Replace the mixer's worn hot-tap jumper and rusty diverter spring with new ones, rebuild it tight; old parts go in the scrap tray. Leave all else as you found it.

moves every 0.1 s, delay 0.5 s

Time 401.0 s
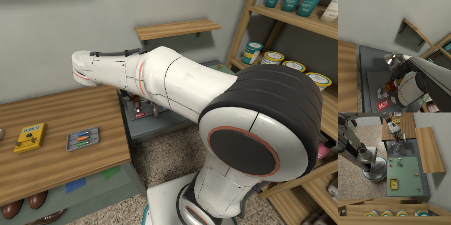C549 R460612376508599509541489590031t521541676i534593678m508593677r486558583l470558575e524531275 E483549

R501499501500520499500t509540485
R501499501500520499500
R502499501500520500500t511540485
R502499501500520500500
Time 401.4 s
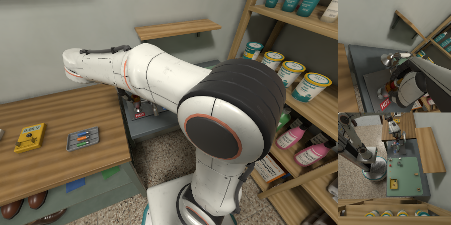C549 R460612376510599507562489578030t518540676i534592678m509593677r485560580l469559572e517532280 E483549

R502499501500521500500t514540485
R502499501500521499500
R502499500500518499500t518540485
R502499500500512500500
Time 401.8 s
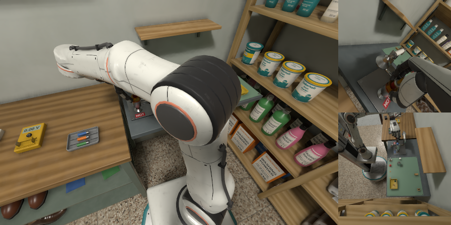C549 R460612377511599504581489557029t515541675i535591677m508592677r486561579l469559572e508535288 E483549

R503499500500508500500t522540485i495481494m500481492
R501499499500499500500
Rt524541484
hold
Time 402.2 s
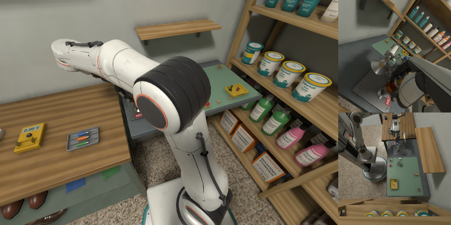C549 R460612377512599501594488533028t511542675i535590677m508592677r486561579l469559572e501539295 E483549

hold
Rt524541484i495479492
Rt519531490i496484495m499486495
Rt507511498i498495499m500495499
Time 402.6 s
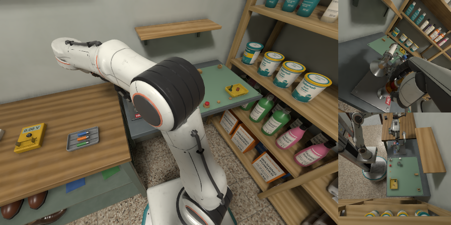C549 R459612377512599501594489533029t513541675i535591677m509592677r486561579l469559572e501539295 E483549

R501500500t500499500i500501500m500501500
Rt500499500i500501500
R501499500t501499500i500502500m500502500
Rt502498500i500502500m500502500
Rt503494500i500505500m500505500r500499502l500499502
Rt507491501i499508500m500508500r500496505
Rt508493501i498505500m500505500r500497508l501497507
R502498500t506497501i499503500r500499506l501498505
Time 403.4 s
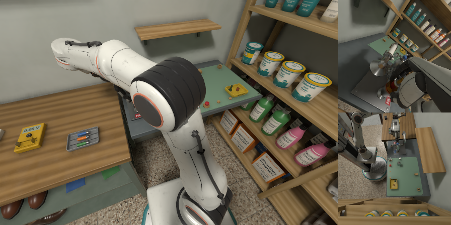C549 R459612377512599501594489532033t511539675i536593678m508594677r486561579l469559572e500539295 E483549

R502492500t503495500i499506500m500505500r500500504l502497505
R501484499t501495500i500507500m500506500r500500503l501499506
R501476499r500500503
R501472499r500500503
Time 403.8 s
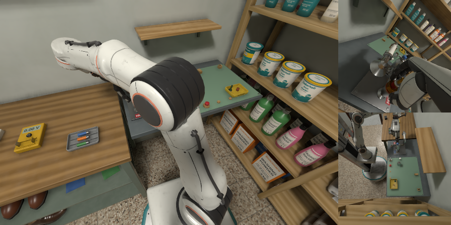C549 R459612377512599500594489531047t517532676i535600678m508601678r486558583l469558574e500539295 E483549

R501470500r500500503
R502471500r500500503l500500501
R505472500
R510475500500498500500
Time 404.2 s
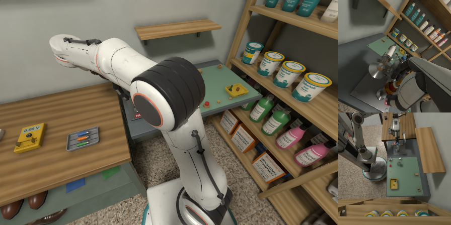C549 R459607377512599501594489531059t521526676i534607678m509607678r486557590l470555582e501539295 E483549

R525480501500494501500
R541486503499491501500
R550493505499489502500
R554499508499488502500
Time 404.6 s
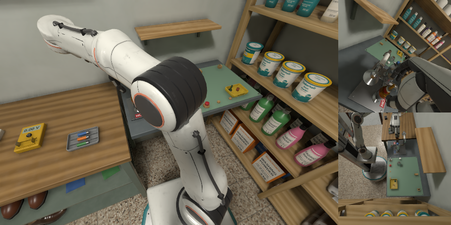C549 R460595377512599501594489531061t521525676i534608678m509608678r486557593l470555584e501538294 E483549

R555504511500487502500
R554506514500487502500
R552508516500487502500
R552511518500487501500
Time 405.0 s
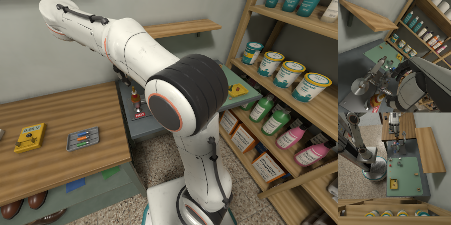C549 R472587378510599501591490541061t521525676i534608678m509608678r486557594l470555585e514533286 E483549

R551513520500487501500
R549515522501488501500
R547517524501489502500
R546520525501488502500
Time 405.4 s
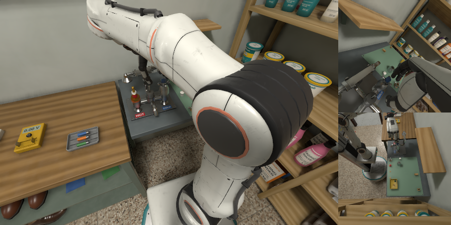C549 R495589383506600500581495558061t521525676i534608678m509608678r486557594l470555585e527531274 E483549

R543522526501488501500
R541525527501489501500
R536530526501491501500
R529532523502493501500
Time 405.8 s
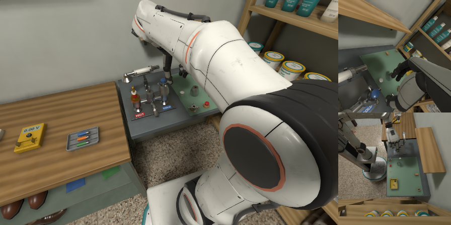C549 R516596392503600500569498573061t521525676i534608678m509608678r486557594l470555585e530531268 E483549

R518528515502495500500
R508520506
R502510501
R500503500
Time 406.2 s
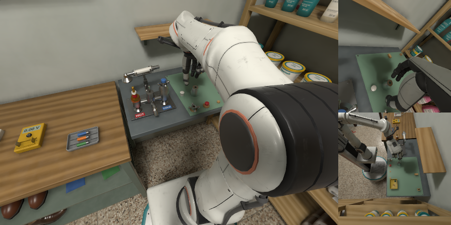C549 R534606404500600499555501584061t521525676i534608678m509608678r486557594l470555585e529531273 E483549

hold
hold
hold
hold
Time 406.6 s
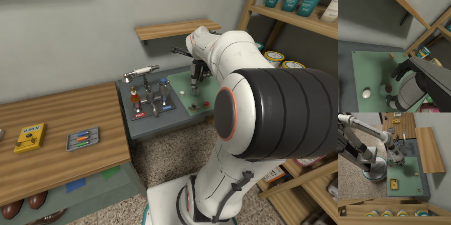C549 R541616409500600499549501587061t521525676i534608678m509608678r486557594l470555585e529531277 E483549

hold
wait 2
R500500499
hold
hold
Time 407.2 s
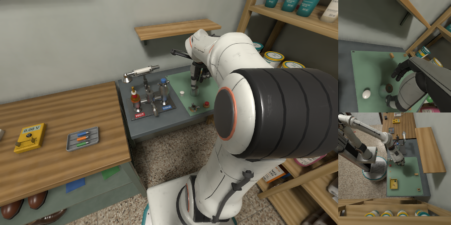C549 R541617409500600500550500587061t521525676i534608678m509608678r486557594l470555585e529531277 E483549

hold
R499508499
R499518499
R499528499
R499530499
R500523499
R500513499
R500505499
